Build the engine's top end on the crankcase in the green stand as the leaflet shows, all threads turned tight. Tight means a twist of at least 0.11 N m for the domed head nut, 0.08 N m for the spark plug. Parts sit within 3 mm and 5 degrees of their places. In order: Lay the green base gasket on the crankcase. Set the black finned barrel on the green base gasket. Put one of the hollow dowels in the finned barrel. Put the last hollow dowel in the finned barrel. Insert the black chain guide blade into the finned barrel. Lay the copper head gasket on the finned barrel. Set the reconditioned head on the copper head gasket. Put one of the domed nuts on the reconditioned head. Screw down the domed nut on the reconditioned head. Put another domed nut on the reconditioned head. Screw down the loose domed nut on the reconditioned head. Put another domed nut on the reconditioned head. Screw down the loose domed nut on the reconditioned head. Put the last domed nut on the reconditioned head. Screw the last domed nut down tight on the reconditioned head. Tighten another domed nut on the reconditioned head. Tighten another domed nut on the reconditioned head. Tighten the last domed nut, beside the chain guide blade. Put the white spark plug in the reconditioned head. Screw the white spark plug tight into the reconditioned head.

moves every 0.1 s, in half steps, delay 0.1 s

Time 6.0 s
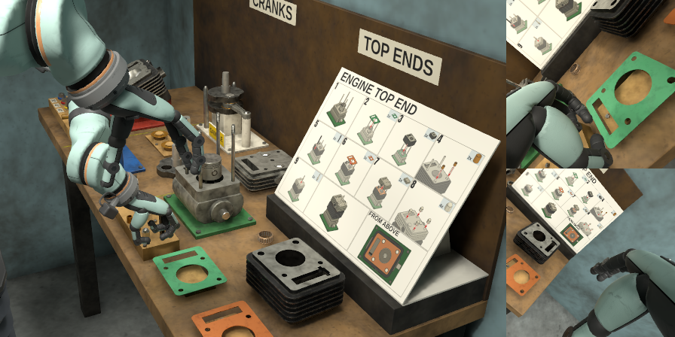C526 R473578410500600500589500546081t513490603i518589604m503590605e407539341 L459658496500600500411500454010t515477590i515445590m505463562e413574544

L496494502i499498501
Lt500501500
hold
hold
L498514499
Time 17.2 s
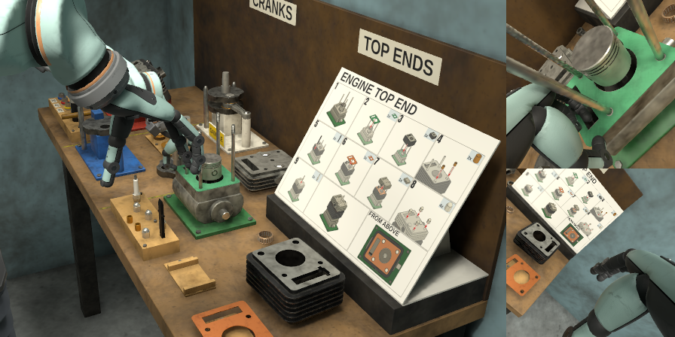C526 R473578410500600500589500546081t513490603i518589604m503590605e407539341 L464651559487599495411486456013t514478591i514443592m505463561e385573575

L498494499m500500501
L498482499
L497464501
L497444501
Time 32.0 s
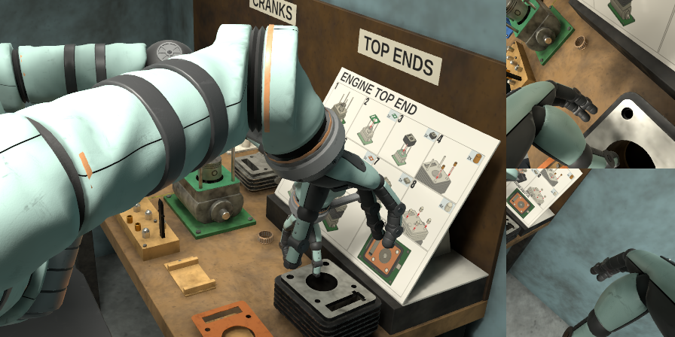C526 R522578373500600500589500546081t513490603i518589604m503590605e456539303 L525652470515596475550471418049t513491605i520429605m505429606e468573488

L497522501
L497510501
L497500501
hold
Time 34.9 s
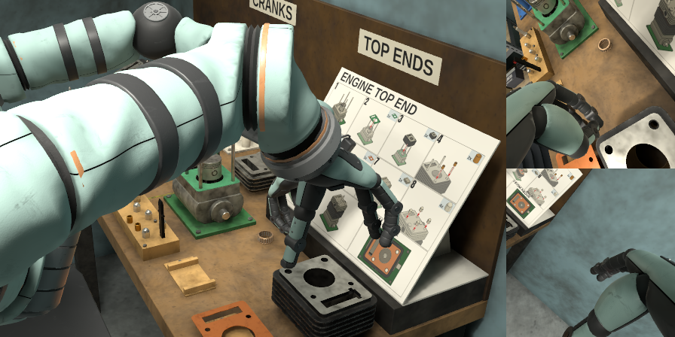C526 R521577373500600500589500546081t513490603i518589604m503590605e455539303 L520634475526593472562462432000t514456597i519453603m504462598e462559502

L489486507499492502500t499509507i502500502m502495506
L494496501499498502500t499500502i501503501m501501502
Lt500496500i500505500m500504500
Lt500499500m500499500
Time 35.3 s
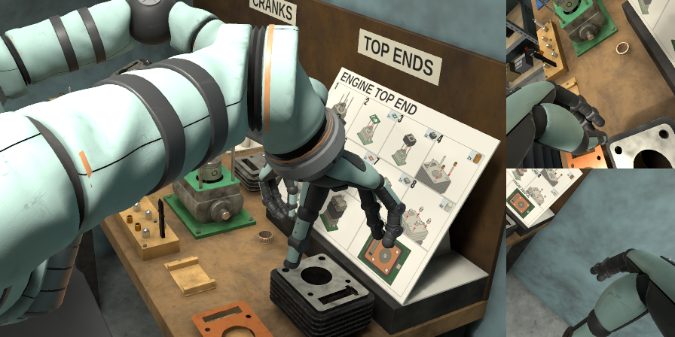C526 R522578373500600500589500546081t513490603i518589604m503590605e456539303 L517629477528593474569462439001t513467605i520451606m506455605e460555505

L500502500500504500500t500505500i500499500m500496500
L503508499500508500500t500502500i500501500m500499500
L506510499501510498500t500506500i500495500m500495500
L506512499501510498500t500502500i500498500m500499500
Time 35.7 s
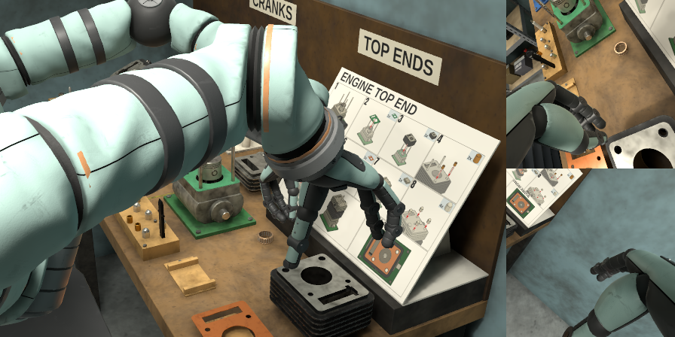C526 R522578373500600500589500546081t513490603i518589604m503590605e456539303 L518630477527593473567462437002t513468605i520453606m506453605e461556504

L504512498500510500500t500506500i500494500m500494500
L504512498500512500500t500502500i500497500m500498500
L507510497500512500500t500505500i500495500m500494500
L507510497500510500500t500503500i500497500m500497500
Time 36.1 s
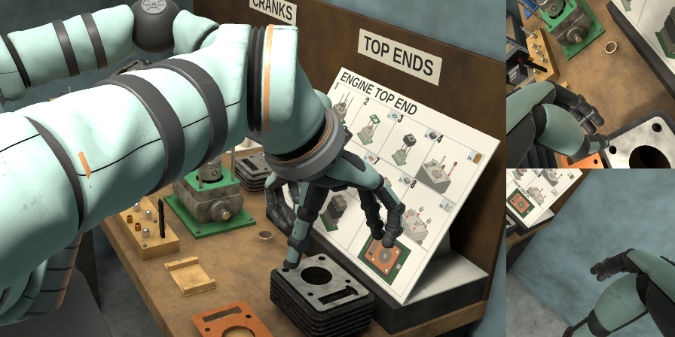C526 R522578373500600500589500546081t513490603i518589604m503590605e456539303 L519634476525593472562463431011t513472605i520449605m506449605e462558503

L506512499499510497500t500506500i500495500m500495500
L506512499499512497500t500503500i500497500m500497500
L504512498500512500500t500505500i500495500m500495500
L504512498500510500500t500502500i500497500m500497500
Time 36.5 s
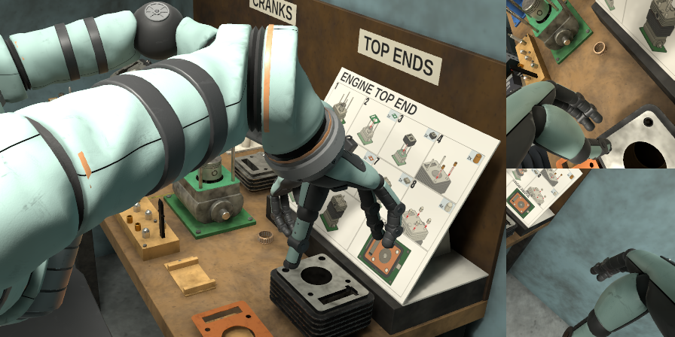C526 R522578373500600500589500546081t513490603i518589604m503590605e456539303 L521637476523593470555462426020t512477605i520444605m506444605e463560501

L506510499501510498500t500505500i500495500m500495500
L507510497501512498500t500502500i500498500m500498500
L507510497500510500500t500506500i500496500m500496500
L504510498500508500500t500510500i500491500m500491500
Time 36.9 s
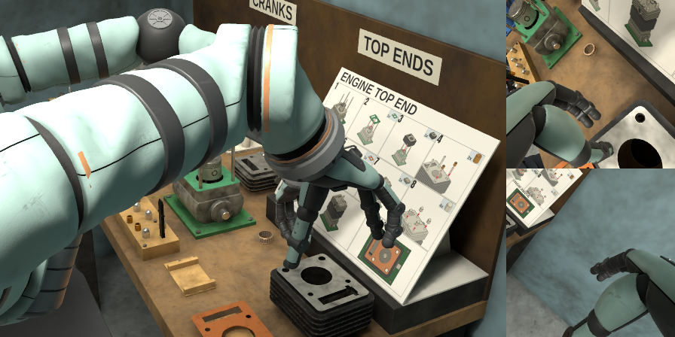C526 R522578373500600500589500546081t513490603i518589604m503590605e456539303 L523640475520593468549462421029t512481605i520439605m506439605e464563499

L500506500500506500500t500510500i500491500m500491500
hold
hold
L497496501
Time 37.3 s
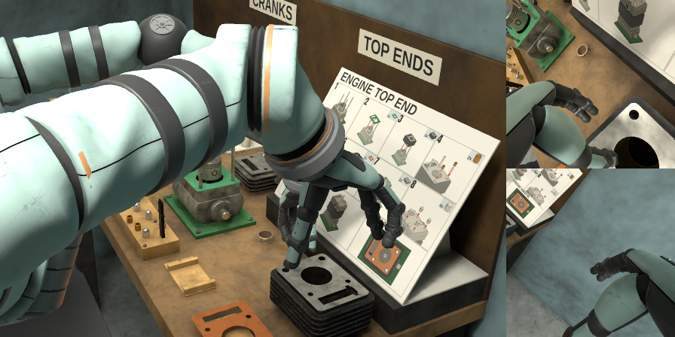C526 R522578373500600500589500546081t513490603i518589604m503590605e456539303 L524642474518593467546463419049t512491605i520430606m506430605e465564498

hold
L497508501
L497526501
L499538502499500497500
L499544502
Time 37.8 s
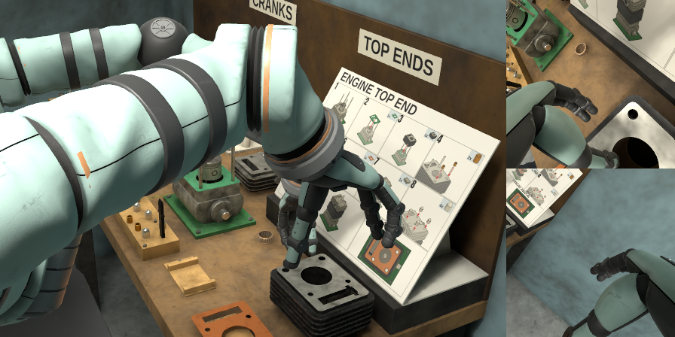C526 R522578373500600500589500546081t513490603i518589604m503590605e456539303 L524645474518593467546463419049t512491605i520430605m506430605e465566498

L497542501
L497534501
L497526501
L497522501
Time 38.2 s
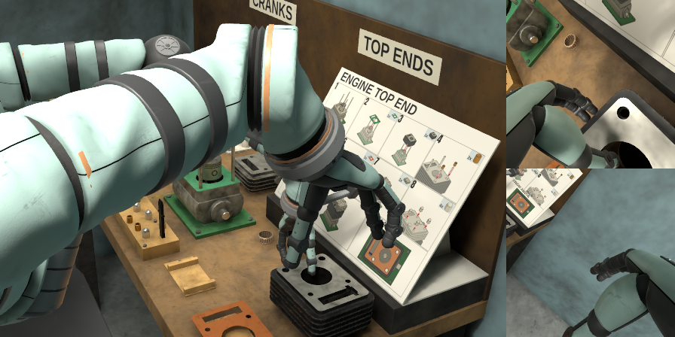C526 R522578373500600500589500546081t513490603i518589604m503590605e456539303 L524655474519593467545462419049t512491605i520430605m506430605e466573497

L497512501
hold
L497498501
Lt500496500i500504500m500504500
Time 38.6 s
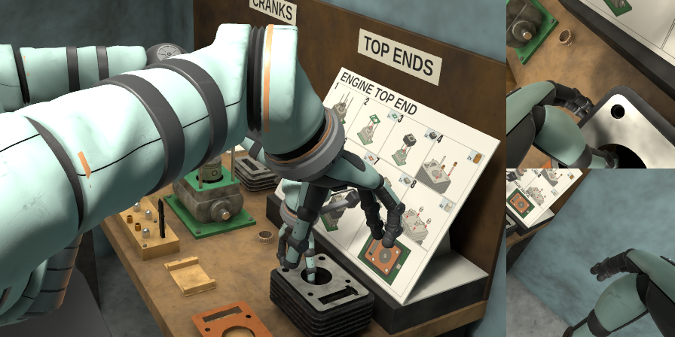C526 R522578373500600500589500546081t513490603i518589604m503590605e455539303 L524658474519593467545462419049t512491605i520430605m506430605e466575496

Lt500495500i500505500m500505500
Lt500495500i500505500m500505500
Lt500496500i500505500m500505500
Lt500496500i500505500m500505500
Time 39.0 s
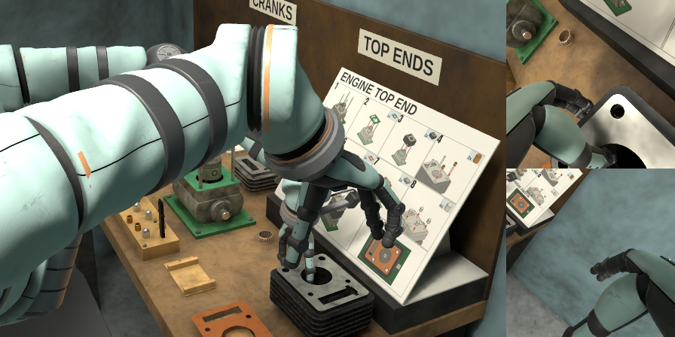C526 R522578373500600500589500546081t513490603i518589604m503590605e456539303 L524658474519593467545462419040t512487605i520435606m506435605e466575496

Lt500496500i500501500m499500500
Lt501491498i500505499m500505498
Lt502476494i499513497m499512496
Lt504464486i498520494m499519493
Lt504465486i498521494m499519493
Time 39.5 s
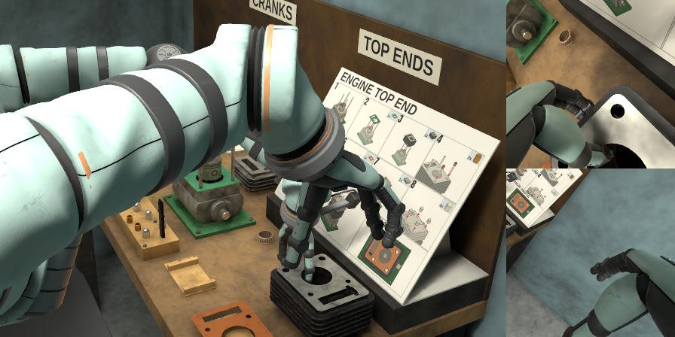C526 R522578373500600500589500546081t513490603i518589604m503590605e456539303 L525658474519593467545462419033t513482604i520437605m505437605e466575496

Lt504465486i498521494m500521493
Lm500521492
Lt503466486
hold
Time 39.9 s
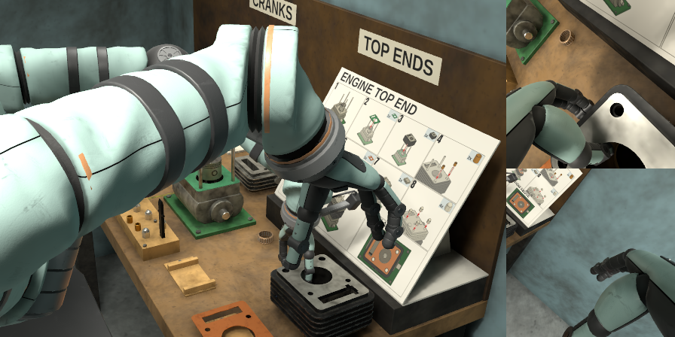C526 R522578373500600500589500546081t513490603i518589604m503590605e456539303 L525658474518593468545463419031t513481604i521438605m506437605e466575496

hold
L497488505
L495480504
L496474502
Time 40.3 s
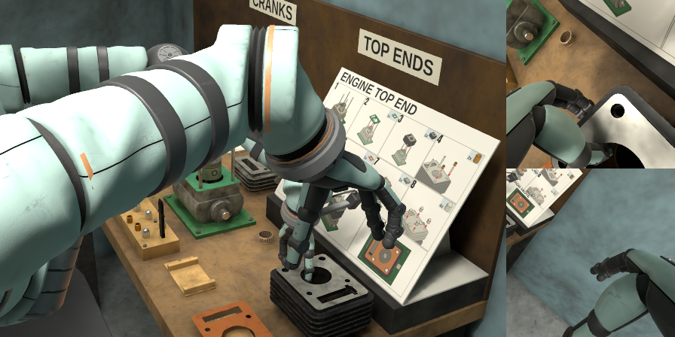C526 R522578373500600500589500546081t513490603i518589604m503590605e456539303 L524658474518593468546464419031t513481604i521438605m507437605e466575496

L497466501
L497464501
L495458504t504465485m498521492
L495464504
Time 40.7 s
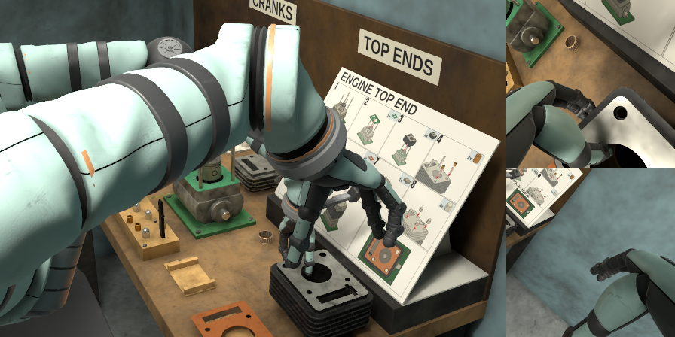C526 R522578373500600500589500546081t513490603i518589604m503590605e455539303 L524654475518594469546465418032t513481604i521437605m507435606e466572496

hold
hold
hold
L496488500
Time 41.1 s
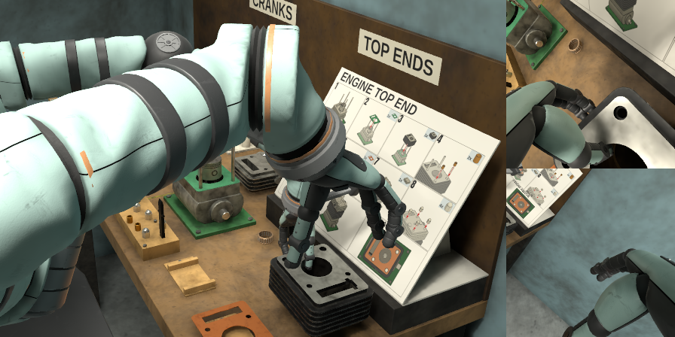C526 R522578373500600500589500546081t513490603i518589604m503590605e455539303 L524652475518594469546465418032t513481604i521437605m506435606e466570496

L496478500
L494462501493500493500
L495452504489500491500
L495448504489500491500
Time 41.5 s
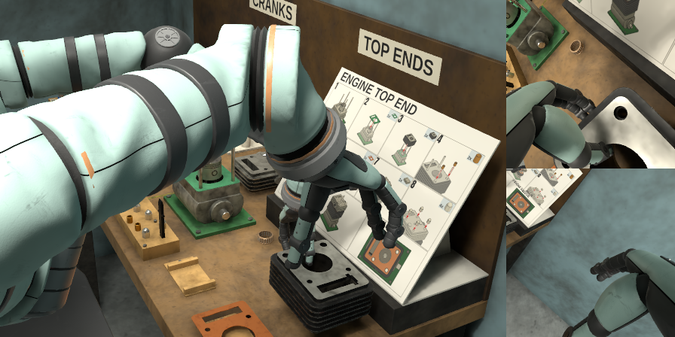C526 R522578373500600500589500546081t513490603i518589604m503590605e455539303 L524648475519593469545463419032t513481604i521437605m506435606e466568497

L492448505491498492500
L487448506491492492500
L479454511493484493500
L472462518493476496500
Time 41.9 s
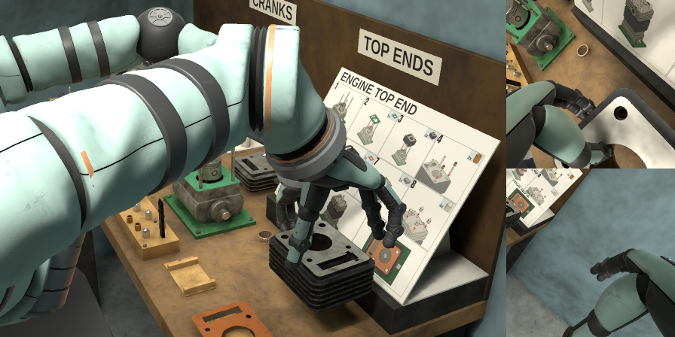C526 R522578373500600500589500546081t513490603i518589604m503590605e455539303 L523640476525591467547459422032t512481604i521437605m506435606e463562502

L467466522494472498500
L466468521494472498500
L469472519495476497500
L478478512495484497500
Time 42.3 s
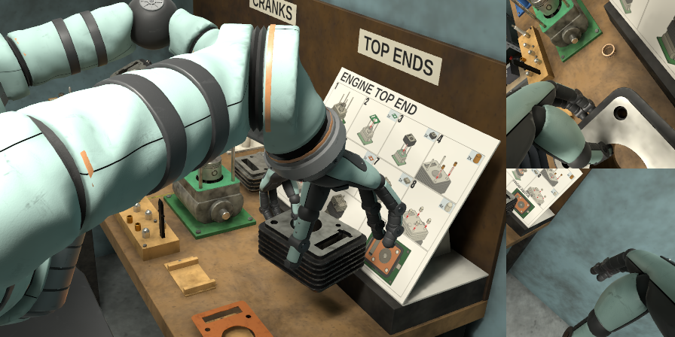C526 R522578373500600500589500546081t513490603i518589604m503590605e455539303 L517635480530591472562459433032t512481604i521436605m506435606e459557508

L486482508495490497500
hold
hold
hold
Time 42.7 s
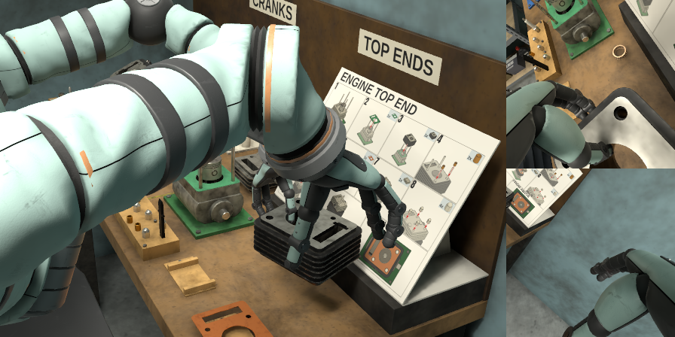C526 R522578373500600500589500546081t513490603i518589604m503590605e455539303 L515634481532591474566459437032t512481604i521436605m506435606e458556510

hold
L486492500493492493500
L476498501493484493500
L466504505494474494500
L459510505494468494500
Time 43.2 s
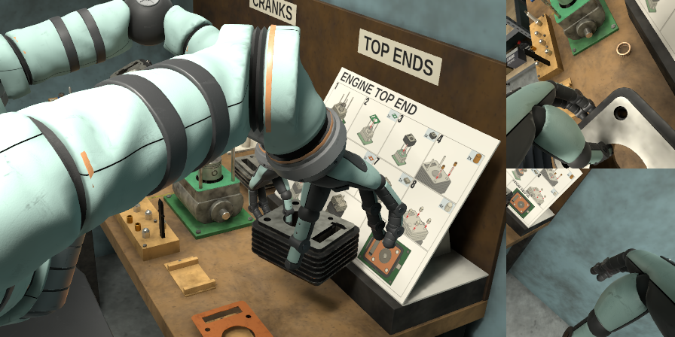C526 R522578373500600500589500546081t513490603i518589604m503590605e455539303 L513635481534591475570458442032t512481604i521436605m506435606e457557512

L459512505494464494500
L462512504494464494500
L466512505494464494500
L469512504496464495500
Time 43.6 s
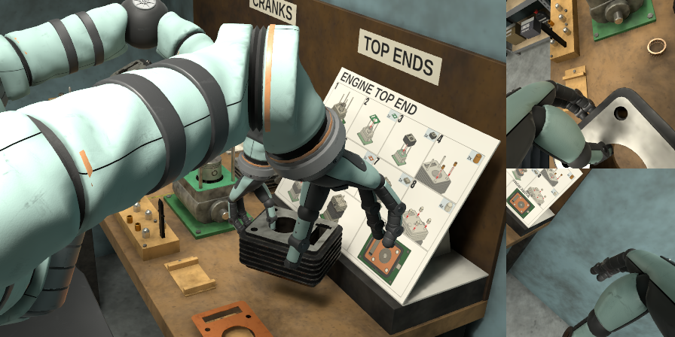C526 R522578373500600500589500546081t513490603i518589604m503590605e455539303 L506641483540590484582457463032t512481604i521436605m506435606e454560517

L472510506496464495500
L475510506496464495500
L478510505498464496500
L480510506498464496500
